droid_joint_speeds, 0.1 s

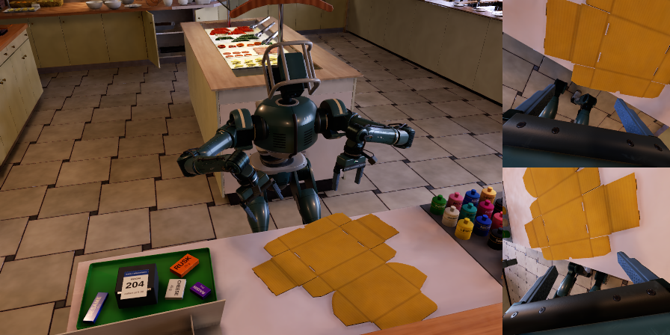R joints 84 50 -61 85 104 -95 20, 519 -227 955, 6 45 -89, 32 -85 -41, 110. L joints 90 37 -70 109 96 -102 91, 420 116 933, 3 -10 -99, 32 -94 11, 110. Torso joints 261. Base. Camera 1646 -544 1790, -84 20 -50, 24 97 -2

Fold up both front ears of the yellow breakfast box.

[0.35, -0.33, -0.59, -0.10, -0.16, -0.14, 0.18, 0.00, -0.03, 0.00, 0.01, 0.01, -0.02, 0.00, 0.00, 0.00, 0.007, 0.000, 0.000, 0.00]
